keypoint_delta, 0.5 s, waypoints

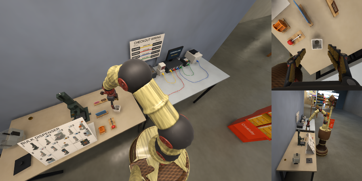R -199 794 409, 0 100 0, 9 0 100, 86. Base. Camera 1717, 0 82 58, 100 0 0

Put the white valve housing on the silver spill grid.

R501603502502501500502501500
